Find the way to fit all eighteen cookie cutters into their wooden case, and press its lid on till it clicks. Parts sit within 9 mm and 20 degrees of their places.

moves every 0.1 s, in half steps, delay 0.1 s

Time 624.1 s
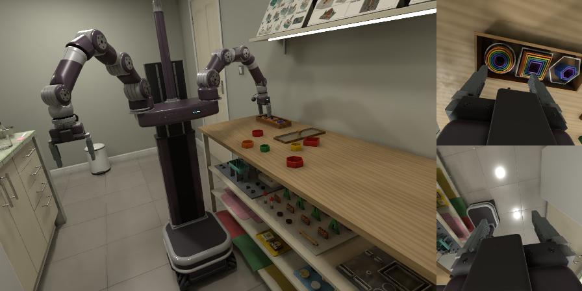C520 R368575447500600499408499460094e382477501 L571605679509599505541501409092e532495643

L464498398496500505500
L463500395496502507500
L463500395
L465500396496500505500
L465500396496500505500
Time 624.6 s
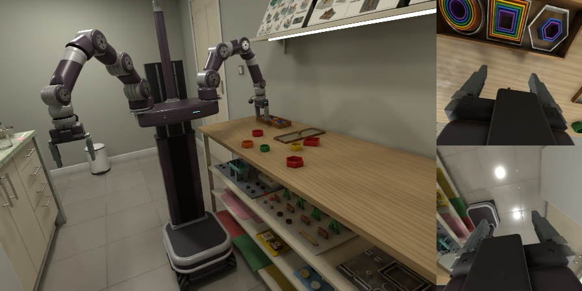C520 R368575447499600499409499460094e382477501 L562605653506600504541501409092e532486630

L464500398496500505500
L464500398496502505500
L464500398496500505500
L465500400496500505500
L471500415
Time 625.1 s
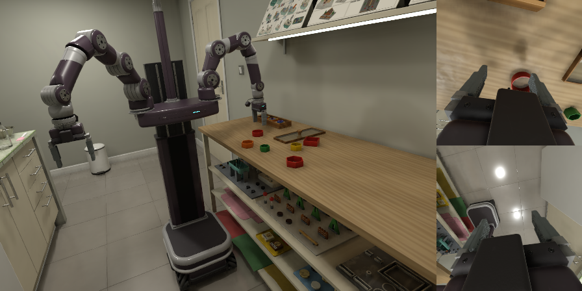C520 R368575447500600500409499460094e382477501 L552605624501600502541501409092e532482616

L478500434497502503500
L487500464
L494500487
hold
hold
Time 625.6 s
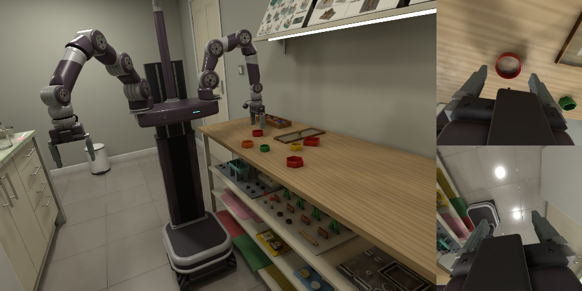C520 R368575447500600500409499460094e382477501 L549605615500600501540501408092e533481610

hold
L497520501
L496542501500500500488
L497548503
L499540502
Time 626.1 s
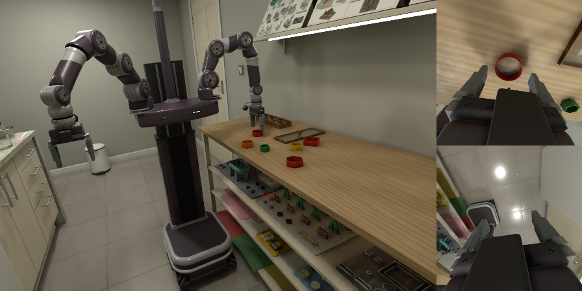C520 R368575447500600500409500460094e382477501 L549611615499600501540501408080e536487611

L499524502
hold
hold
L500498500500500500484
hold
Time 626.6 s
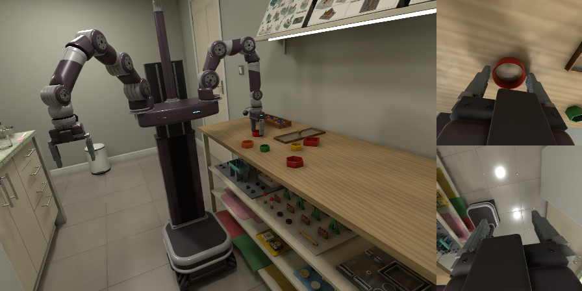C520 R368575447500600500409500460094e382477501 L549615615500600501540501408074e537490612

hold
L499498502
hold
L499496502500500500495
L499492502
L501472504
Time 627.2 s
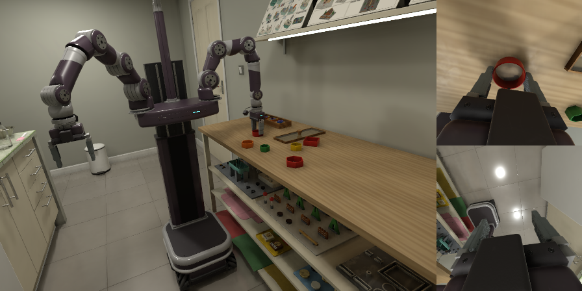C520 R368575447500600500409499460094e382477501 L549615615500600501540501408067e537489612

L503452511
L512440535
L519440563
L526458587
L533478599500498500500
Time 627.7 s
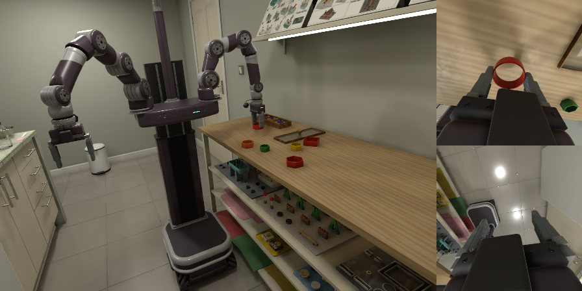C520 R368575447500600500409500460094e382477501 L552602624500600500540500408067e531479617

L535494604
L535498604
L533500604
L532500603
L533500605
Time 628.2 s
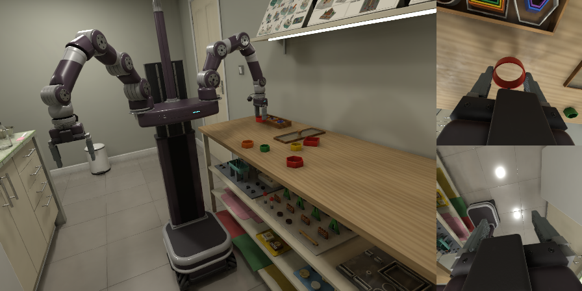C520 R368575447500600500409500460094e382477501 L560601650500600500541500409067e531485632

L533500605
L533500605
L533500604
L533500604
L532502601
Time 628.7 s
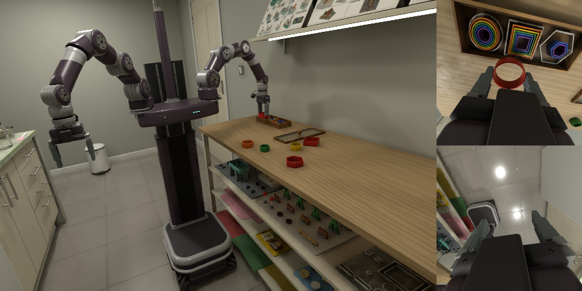C520 R368575447500600500409500460094e382477501 L570601679499600500541500409067e533496645

L527508585
L518514561
L508510532
L503504511
hold
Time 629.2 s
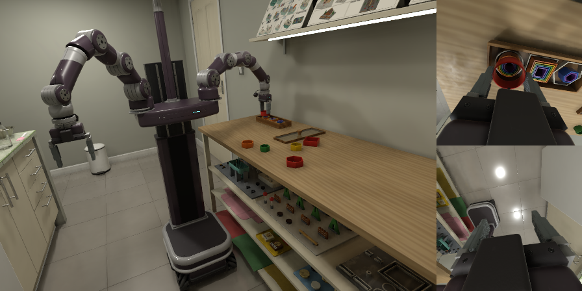C520 R368575448500600500409499460094e382477501 L574603692499600500541501409067e535507651

hold
hold
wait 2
L499506497
L499514497
L501518498
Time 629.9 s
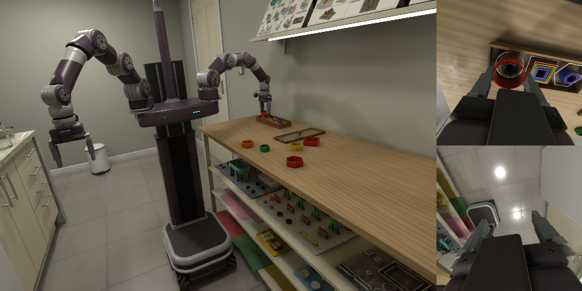C520 R368575447500600500409499460094e382477501 L574604692499600501541501409067e535508651

L501518498
L498526499
L497534501
L497530501
L500520500500500500514
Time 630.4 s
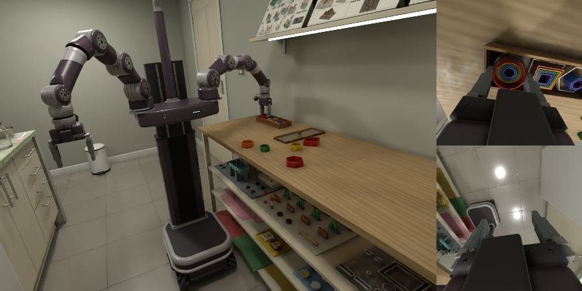C520 R368575447500600500409499460094e382477501 L574611692499600500541501409067e536513652

L498508499500500500503
L498498499
L497480501
L502462494500498500500
L510460463500494500500
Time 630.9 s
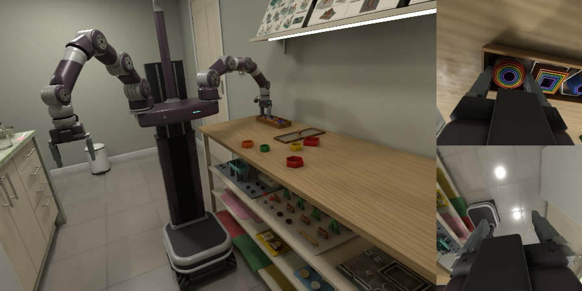C520 R368575447500600500409499460094e382477501 L574610692499600501542501409070e536511652

L517470428500490500522
L524482401500486500500
L528490389500484500500
L529498385498484499500
L529500385497486501500
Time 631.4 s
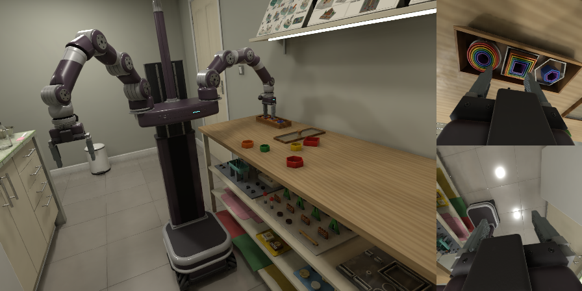C520 R368575447499600500409499460094e382477501 L580605671500600501551501414073e540500638

L531498386497486501500
L531498386500484500500
L529500385498484499500
L530500383498486499500
L530498383498486499500
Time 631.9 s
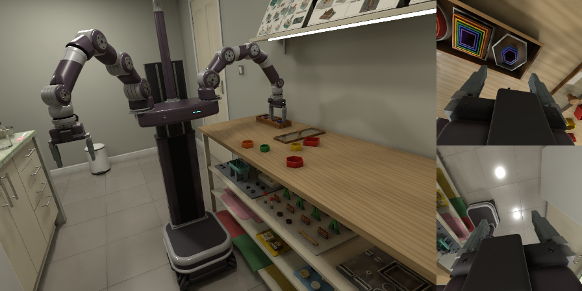C520 R368575447499600500409499460094e382477501 L588606641500600501562501422092e546496622

L529498385498484499500
L531500386498484499500
L531500386498484499500
L531500386498486499500
L531500386498486499500
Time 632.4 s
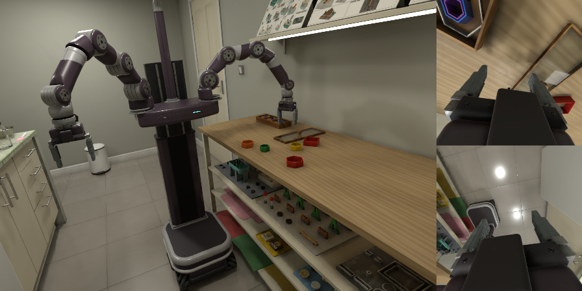C520 R368575447499600500409499460094e382477501 L596606612500600501572501431092e551497604

L531500386498484499500
L531498386498484499500
L531498386498484499500
L531498386498486499500
L531500386498486499500
